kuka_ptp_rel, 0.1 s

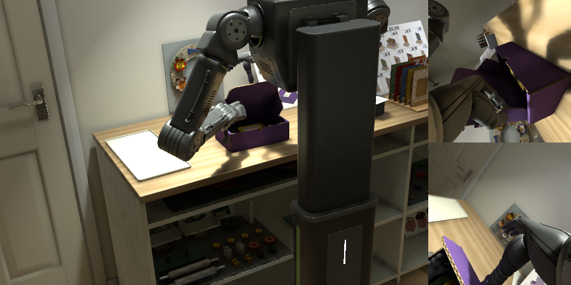R joints 32 21 -53 123 6 -77 40, 476 19 1085, 28 13 -95, 86 40 31, 81, tips 12 -19 99, 17 98 99, 3 97 101, -10 98 97, -23 94 81. L joints -9 35 -39 117 -16 -15 -35, 427 79 961, 92 3 -39, -7 100 -7, 1, tips 9 -22 103, 17 -35 103, 4 -37 104, -10 -39 101, -23 -71 92. Torso joints 882. Base. Camera -1139 696 1597, 87 -30 -40, -36 -93 -7

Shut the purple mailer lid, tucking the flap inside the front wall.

L: PTP_REL {A1 -0.31, A2 0.14, A3 0.07, A4 0.59, A5 -0.08, A6 -0.31, A7 -0.03}
L: GRIP(7.7)
L: SET_thumb({thumb_x 0.9, thumb_y 2.8, thumb_z 0.4})
L: SET_index({index_x 0.5, index_y -6.7, index_z 0.8})
L: SET_middle({middle_x -0.1, middle_y -6.2, middle_z 0.7})
L: SET_ring({ring_x 0.0, ring_y -6.3, ring_z 0.4})
L: SET_little({little_x 0.4, little_y -2.1, little_z -0.5})
